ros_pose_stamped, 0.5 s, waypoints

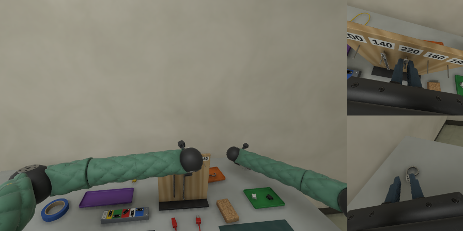R 985 -621 84, 47 -65 -60, -81 -59 0, 22. L 775 -168 237, 70 -6 -71, -7 -100 2, 11. Base. Camera 159 -20 727, 93 -14 -33, -15 -99 0
right_pose: {position: {x: 0.9846, y: -0.6214, z: 0.0837}, orientation: {x: 0.798, y: -0.405, z: 0.399, w: 0.202}}
right_gripper: {position: 0.0219}
left_pose: {position: {x: 0.7746, y: -0.1681, z: 0.2373}, orientation: {x: 0.925, y: -0.029, z: 0.379, w: 0.023}}
left_gripper: {position: 0.0111}
base: {forward: 0.0000, left: 0.0000, turn_left: 0.000}

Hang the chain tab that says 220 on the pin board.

right_pose: {position: {x: 0.9845, y: -0.6213, z: 0.0838}, orientation: {x: 0.798, y: -0.405, z: 0.399, w: 0.202}}
left_pose: {position: {x: 0.7740, y: -0.1688, z: 0.2376}, orientation: {x: 0.924, y: -0.029, z: 0.379, w: 0.023}}
left_gripper: {position: 0.0221}
